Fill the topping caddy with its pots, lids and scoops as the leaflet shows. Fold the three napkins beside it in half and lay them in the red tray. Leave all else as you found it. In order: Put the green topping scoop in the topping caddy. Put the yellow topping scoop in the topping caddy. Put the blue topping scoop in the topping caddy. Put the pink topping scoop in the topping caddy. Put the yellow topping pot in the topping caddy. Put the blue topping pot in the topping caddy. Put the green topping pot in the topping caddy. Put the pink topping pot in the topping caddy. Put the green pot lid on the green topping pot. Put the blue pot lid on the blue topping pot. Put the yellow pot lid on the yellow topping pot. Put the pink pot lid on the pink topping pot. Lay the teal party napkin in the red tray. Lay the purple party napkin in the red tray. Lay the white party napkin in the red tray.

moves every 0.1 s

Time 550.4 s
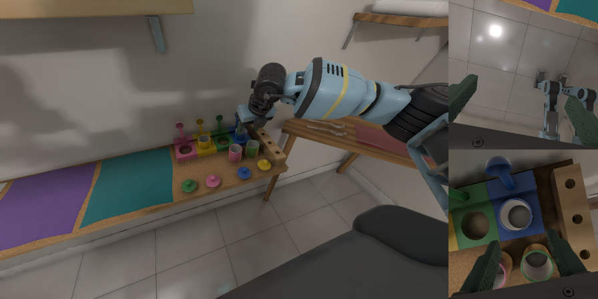C546 R522592357489594532595500532058e598543311 L397555248500600500594500534110e370509177 E480546

R514502475
R510506481
R506510489
R502511496
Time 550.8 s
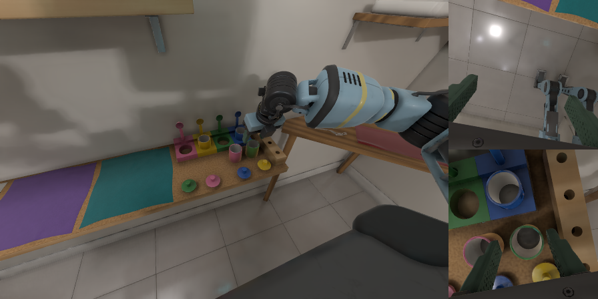C546 R526595350489594532595500532058e604544307 L397555248500600500594500534110e370509177 E480546

R500508500
hold
hold
hold
R500502500
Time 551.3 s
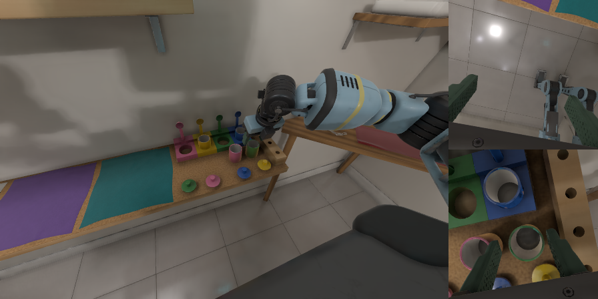C546 R525596350489594532595500532058e604545307 L397555248500600500594500534110e370509177 E480546

R501504500
R501506500
R501508500
R501510500
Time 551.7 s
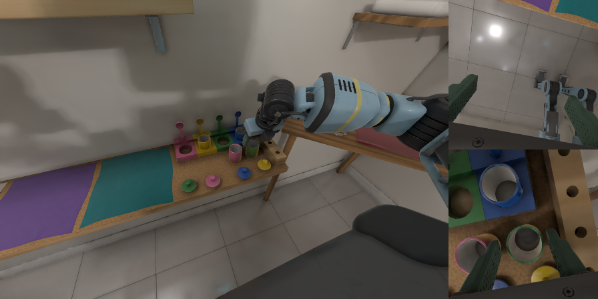C546 R526599350489594532595500532058e605546307 L397555248500600500594500534110e370509177 E480546

R501511501
R501510501
R500509500
R500507500e500499500
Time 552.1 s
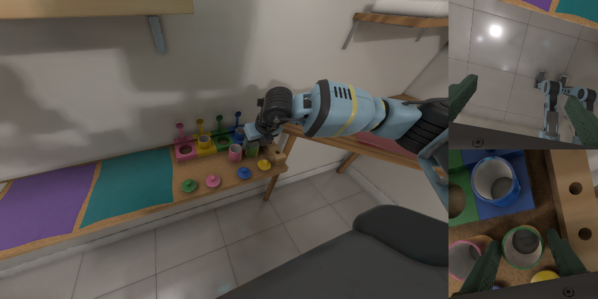C546 R526603350489594532595500532058e605548307 L397555248500600500594500534110e370509177 E480546

R500504500
R500501500
hold
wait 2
R500500500500501500496
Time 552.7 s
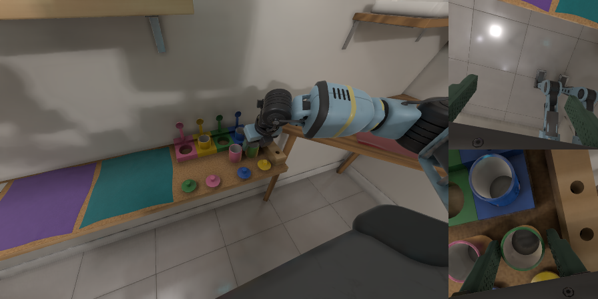C546 R526604351489594532595500532058e605547307 L397556248500600500594500534110e370509177 E480546

hold
R500500500500500500496
hold
R500500500500500500496
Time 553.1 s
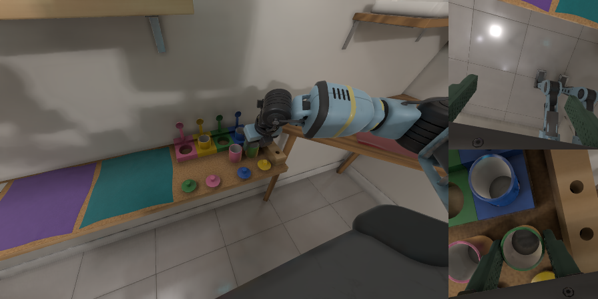C546 R526604351489594532595500531049e605547307 L397556248500600500594500534110e370509177 E480546

hold
R500500500500500500496
hold
R500500500500500500496
R500500500500500500505
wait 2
R500495500
R500489500
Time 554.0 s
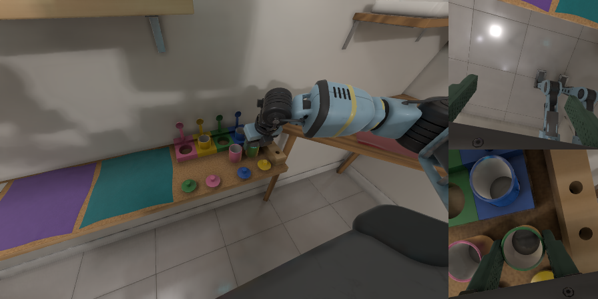C546 R526603351489594532595500531047e605547307 L397556248500600500594500534110e370509177 E480546

R500482500
R500477500
R499470500501500500500
R496467501
